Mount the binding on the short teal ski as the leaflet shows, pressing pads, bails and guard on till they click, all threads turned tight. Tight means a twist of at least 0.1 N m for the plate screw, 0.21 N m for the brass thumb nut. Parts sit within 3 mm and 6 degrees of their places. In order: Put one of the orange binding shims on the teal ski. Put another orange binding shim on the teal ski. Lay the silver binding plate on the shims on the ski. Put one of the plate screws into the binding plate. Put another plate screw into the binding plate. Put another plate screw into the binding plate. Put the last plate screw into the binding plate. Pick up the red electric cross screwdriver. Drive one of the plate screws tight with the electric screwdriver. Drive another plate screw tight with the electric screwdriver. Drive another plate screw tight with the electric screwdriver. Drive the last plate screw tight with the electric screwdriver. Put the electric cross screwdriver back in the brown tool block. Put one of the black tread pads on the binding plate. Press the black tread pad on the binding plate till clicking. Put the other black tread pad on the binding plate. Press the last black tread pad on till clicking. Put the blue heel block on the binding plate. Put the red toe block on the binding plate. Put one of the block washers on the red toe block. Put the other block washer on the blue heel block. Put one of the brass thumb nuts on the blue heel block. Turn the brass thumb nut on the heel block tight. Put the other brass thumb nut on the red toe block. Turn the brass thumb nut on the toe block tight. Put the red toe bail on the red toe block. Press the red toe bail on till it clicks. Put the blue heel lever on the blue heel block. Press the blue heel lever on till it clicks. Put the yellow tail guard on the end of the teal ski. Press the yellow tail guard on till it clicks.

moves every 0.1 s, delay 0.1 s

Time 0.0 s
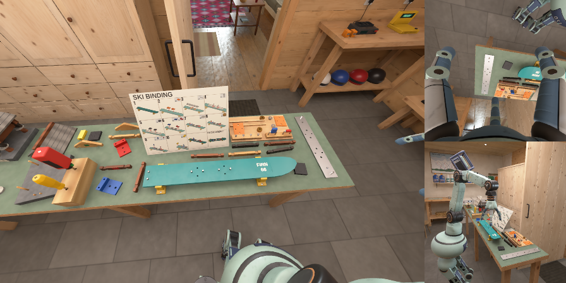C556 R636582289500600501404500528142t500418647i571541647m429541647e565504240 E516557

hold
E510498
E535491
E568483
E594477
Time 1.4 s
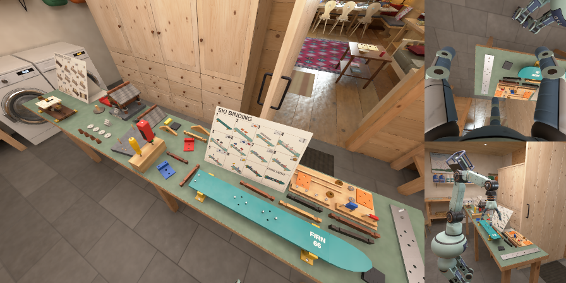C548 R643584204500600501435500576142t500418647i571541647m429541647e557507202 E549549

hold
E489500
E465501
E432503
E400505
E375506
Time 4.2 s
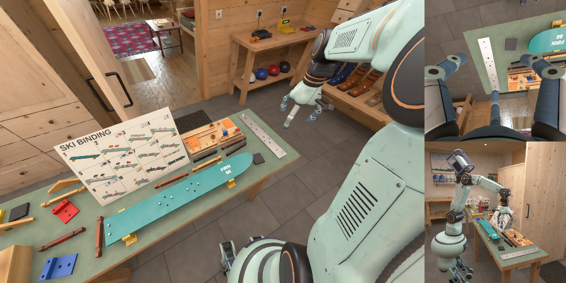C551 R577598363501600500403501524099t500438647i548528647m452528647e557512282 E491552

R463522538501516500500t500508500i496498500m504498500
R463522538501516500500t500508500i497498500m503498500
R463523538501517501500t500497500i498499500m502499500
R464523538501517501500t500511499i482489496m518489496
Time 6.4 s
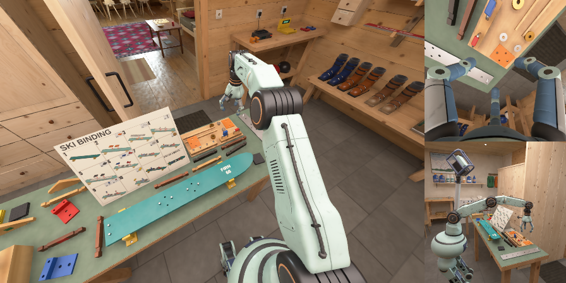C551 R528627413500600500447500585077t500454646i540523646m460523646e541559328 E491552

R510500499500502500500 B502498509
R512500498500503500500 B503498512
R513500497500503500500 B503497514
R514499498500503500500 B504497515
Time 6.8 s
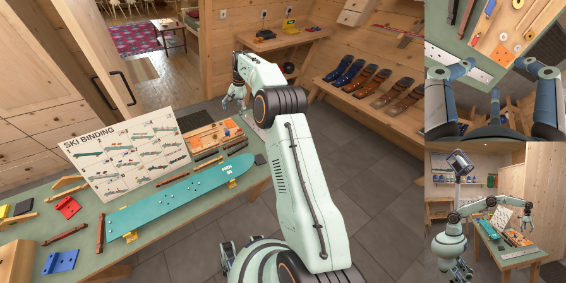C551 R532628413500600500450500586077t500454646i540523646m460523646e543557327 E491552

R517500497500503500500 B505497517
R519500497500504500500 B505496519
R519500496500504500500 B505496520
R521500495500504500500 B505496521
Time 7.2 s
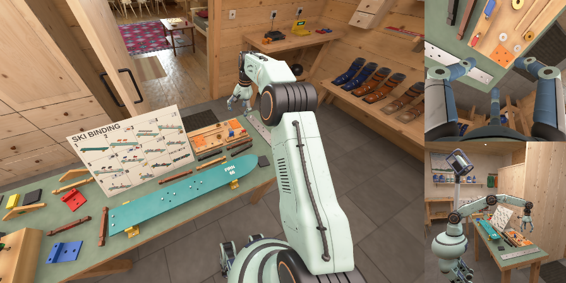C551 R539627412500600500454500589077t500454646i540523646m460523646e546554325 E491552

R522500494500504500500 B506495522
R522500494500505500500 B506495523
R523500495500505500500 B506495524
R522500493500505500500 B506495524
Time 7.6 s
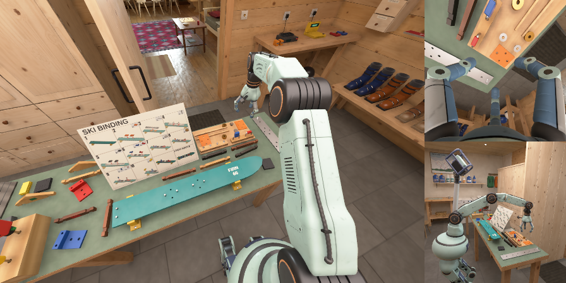C551 R548628409500600500460500592077t500454646i540523646m460523646e550550324 E491552

R522500493500505500500 B506495524
R522500493500504500500 B506496523
R521500492500504500500 B506496523
R520500492500504499500 B506496522
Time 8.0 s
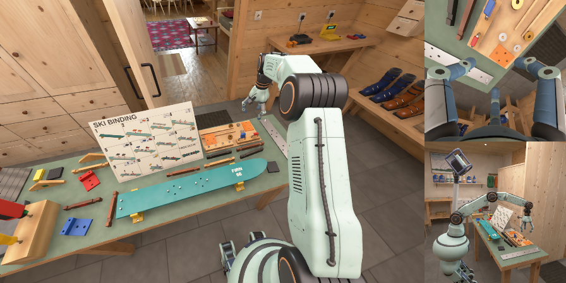C551 R558628407500600500467500594077t500454646i540523646m460523646e555546321 E491552

R519500492499504499500 B505495521
R518499493499504500500 B505495520
R517500493500504500500 B505496519
R515500493500504500500 B505497518
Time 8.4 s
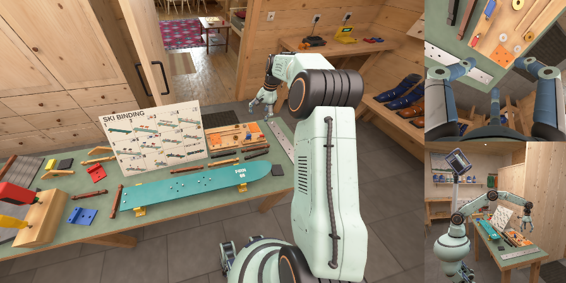C551 R566627403500600500472500596077t500454646i540523646m460523646e558543319 E491552

R512500494500503500500 B504497516
R511500494500503500500 B503497513
R511500495 B503498511
R508500496500501500500 B502498509
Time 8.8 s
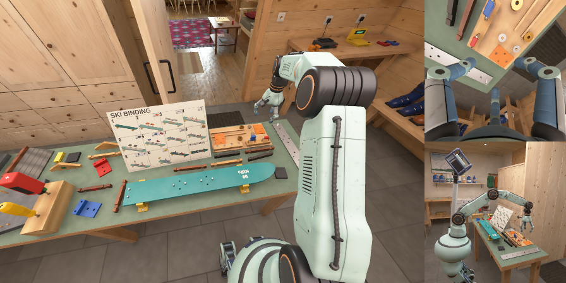C551 R572628400500600500477500597077t500454646i540523646m460523646e561541317 E491552

R505500498500501500500 B502499507
R504499498500501500500 B501499504
hold
hold
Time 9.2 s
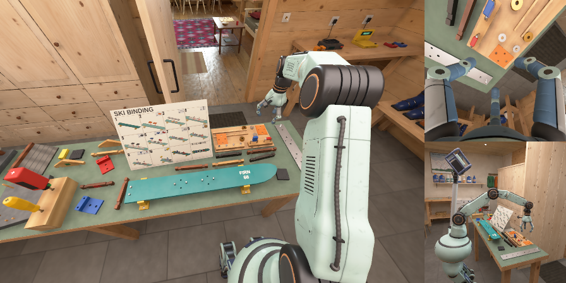C551 R575627399500600500479500598077t500454646i540523646m460523646e562540317 E491552

R500500500
hold
hold
R500501501500499500500
R500503502500496500500t500501500i499499500m501499500
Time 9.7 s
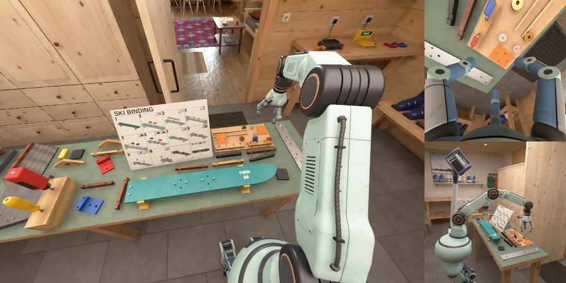C551 R575627399500600500479500598077t500454646i540523646m460523646e562540317 E491552

R500508505500489500500t500506499i492495499m508495499
R500513509500482500500t500502500i498499500m502499500
R500518514500476500500i501500500m499500500
R500521516500472500500t500498501m497502501
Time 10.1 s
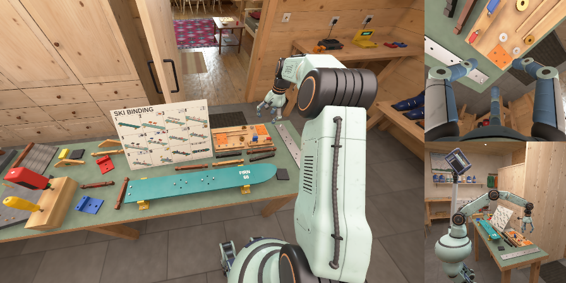C551 R575631401500600500464500593068t500457646i536521646m464521646e562543319 E491552

R500523517500469500500
R501523517500468500500
R501523516500471500500
R500523514500475500500
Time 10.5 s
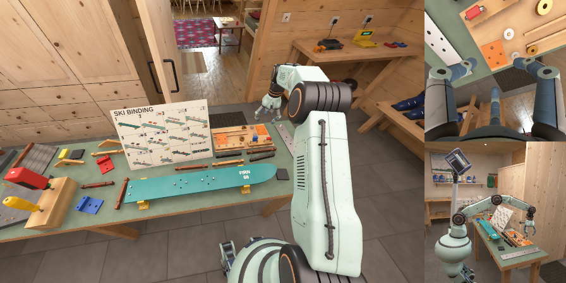C551 R575640408500600500427500569074t500455647i539522646m461523647e563555326 E491552

R499521509501483500500
R500517505501490500500
R500511502
R500507501500499500500
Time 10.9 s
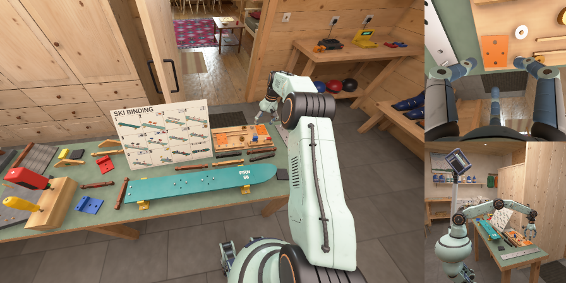C551 R575649413500600500411500546074t500455647i539522646m461523647e564564329 E491552

R500504500
hold
hold
R500500500
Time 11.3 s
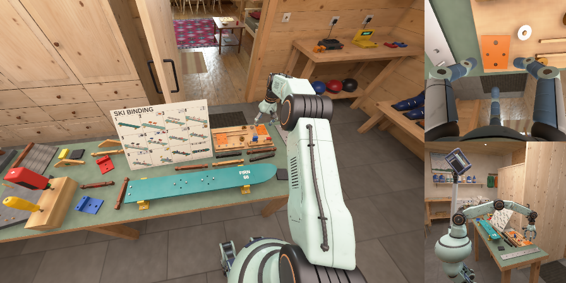C551 R576651413500600500411500545074t500455647i539522646m461523647e564565330 E491552

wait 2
R500502500
R499505499
R499511499
R499516500
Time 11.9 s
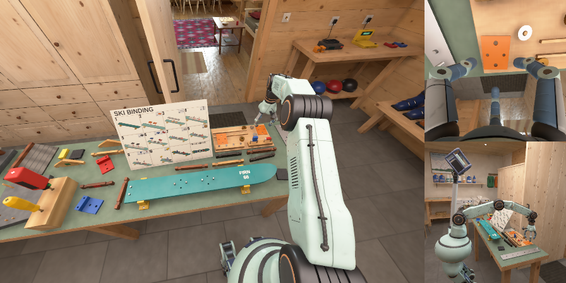C551 R575652413500600500411500545074t500455647i539522646m461523647e564565330 E491552

R500518500
R500517500
R500512500
R500506500
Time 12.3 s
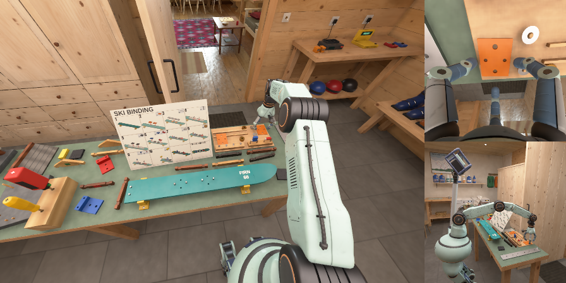C551 R575659413500600500411500546074t500455647i539522646m461523647e564569331 E491552

hold
hold
Rt500505500i496498501m504497500
hold
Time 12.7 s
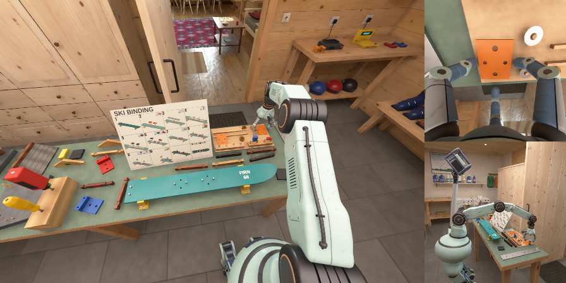C551 R575661413500600500411500546074t500455647i539522646m461523647e564569331 E491552

Rt500505500m505497500
R500501500t500506500i495498500m505497500
Rt500506500i495497500m505498500
Rt500501500m505497500
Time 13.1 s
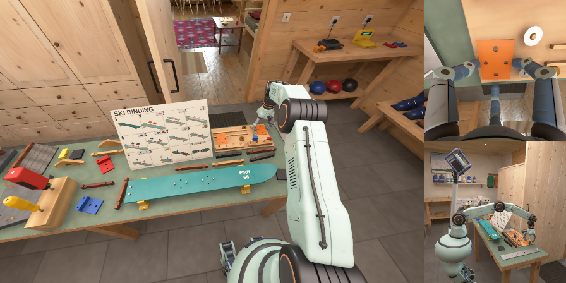C551 R575661413500600500411500545063t500462647i536521647m467519647e564569332 E491552

Ri500500499m505497500
Rm505497500
Rm505497500
Rm505497499
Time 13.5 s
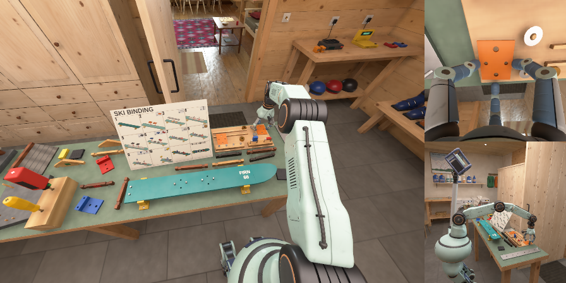C551 R575661413500600500411500545059t500462647i536521646m473516647e564569331 E491552

Rt500502499i499499500m502499499
Rt500507498i492495499m508496497
Rt500512497i486491497m514492494
Rt500514496i482489495m518490492
Rt500510498i488492497m512493496
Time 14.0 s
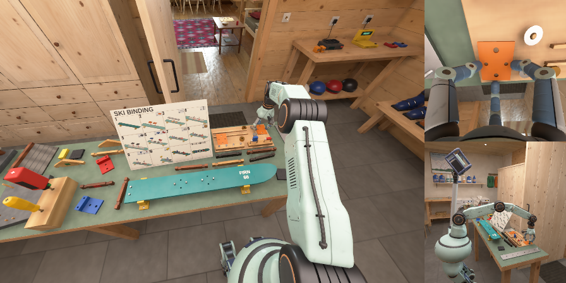C551 R575660413500600500411500545046t500467645i531520646m480511644e564569332 E491552

Rt500510498i488492497m509495497
Ri487491496m510495496
Rt500511497i486490496m511494495
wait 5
R500502500
R500501500
hold
R500500500
hold
R500499500
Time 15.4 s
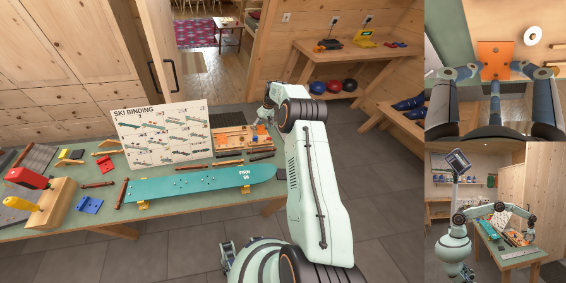C551 R575660413500600500411500545045t500467646i531520646m481511645e564569331 E491552

hold
R500499501
R500498501
R500494500
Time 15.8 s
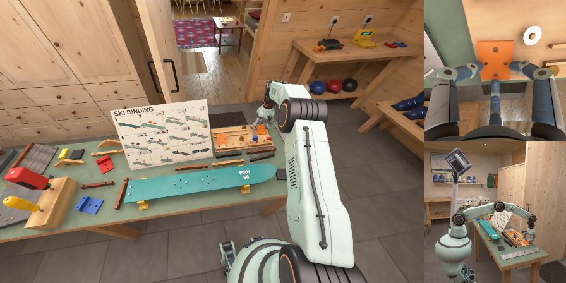C551 R575660413500600500411500546045t500467646i530520646m481511645e564569331 E491552

R500489499
R499479499
R497471497500501500500
R490469490500505500500
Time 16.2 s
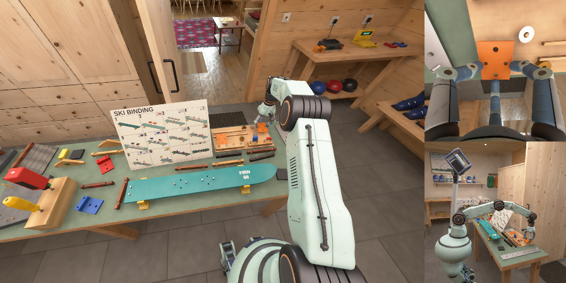C551 R575653412500600500411500546045t500467646i530520646m481511645e563566330 E491552

R482472482500508500500
R473477474500512500500
R467482468500515500500
R464486465500516500500
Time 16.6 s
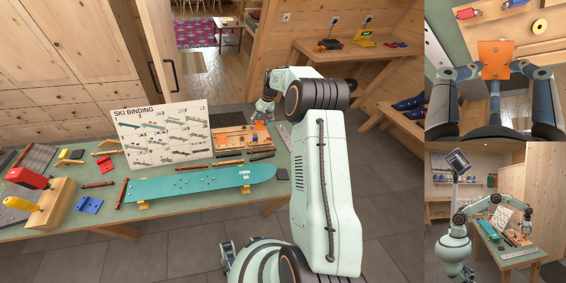C551 R566642404500600501419500558045t500467646i530520646m481511645e559550324 E491552

R464490464499516500500
R463494464499516500500
R463498464499516500500
R462500464499517501500
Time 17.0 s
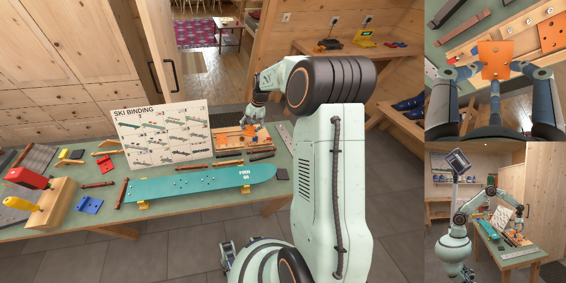C551 R550638388501600501435500576045t500467646i530520646m481511645e551535313 E491552

R462501463499517501500
R462501463499517500500
R462501464500517500500
R463501464500517501500
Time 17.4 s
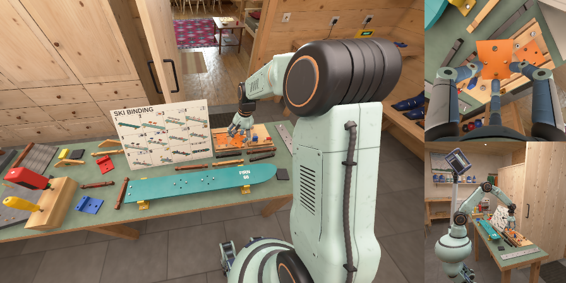C551 R533639373501600500456500590044t500467646i529521646m483511644e544526304 E491552

R463501464499517501500
R463501464499517500500
R463501464499516500500
R463501464500517501500
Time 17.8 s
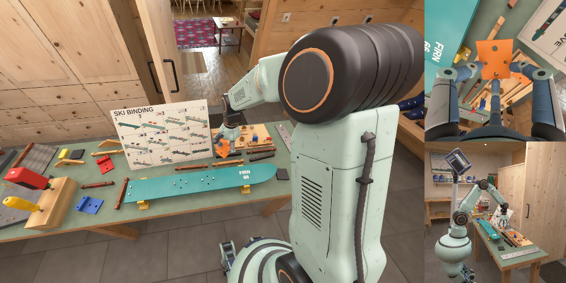C551 R517640357501600500480500598044t500467646i529521646m483511644e539521295 E491552

R463501464500517501500
R462502464499517500500
R462501464499517500500
R462501464500517501500
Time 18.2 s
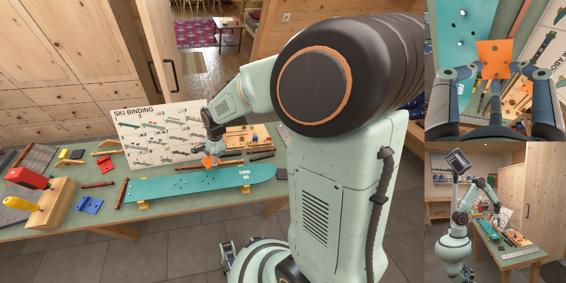C551 R501640341501600500505500600044t500467646i529521646m483511644e533517288 E491552

R463501464500517501500
R465501466499516501500
R469502470499514500500
R477502478500511500500
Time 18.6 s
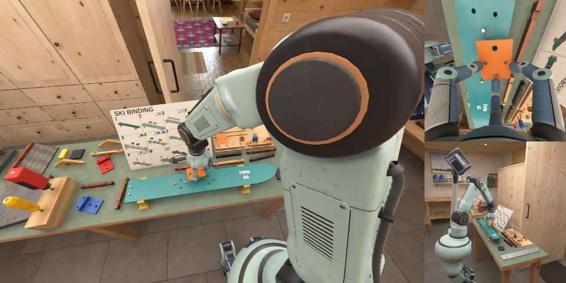C551 R485641326500600500529500596044t500467646i529521646m483511644e528516283 E491552

R485502486500507501500
R493501493
R499501498499501500500
R500500500
